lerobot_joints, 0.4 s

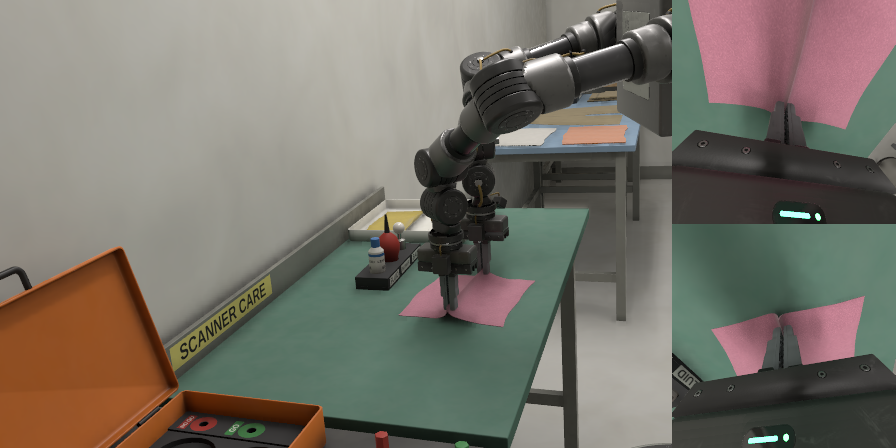R joints 80 -7 -119 77 -61 -4 108, 468 15 30, 0 0 -100, -93 37 0, 3. L joints 84 20 -124 80 -53 0 41, 547 216 30, 0 0 -100, -93 36 0, 3. Torso joints 866. Base. Camera 548 1699 625, 14 -95 -27, -99 -11 -10
{"right_j1.pos": 80.2, "right_j2.pos": -7.2, "right_j3.pos": -119.3, "right_j4.pos": 77.4, "right_j5.pos": -60.5, "right_j6.pos": -3.8, "right_j7.pos": 107.6, "right_grip.pos": 2, "left_j1.pos": 84.0, "left_j2.pos": 19.9, "left_j3.pos": -124.3, "left_j4.pos": 80.2, "left_j5.pos": -53.3, "left_j6.pos": 0.3, "left_j7.pos": 40.8, "left_grip.pos": 2, "t1.pos": 865.7, "forward.pos": 0.0, "left.pos": 0.0, "turn_left.pos": 0.0}

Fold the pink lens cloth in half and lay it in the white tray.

{"right_j1.pos": 90.1, "right_j2.pos": -4.6, "right_j3.pos": -114.1, "right_j4.pos": 86.9, "right_j5.pos": -65.7, "right_j6.pos": 1.2, "right_j7.pos": 111.6, "right_grip.pos": 0, "left_j1.pos": 94.0, "left_j2.pos": 22.3, "left_j3.pos": -121.9, "left_j4.pos": 89.9, "left_j5.pos": -59.6, "left_j6.pos": 3.3, "left_j7.pos": 47.7, "left_grip.pos": 2, "t1.pos": 866.2, "forward.pos": -0.2, "left.pos": 0.0, "turn_left.pos": 0.0}
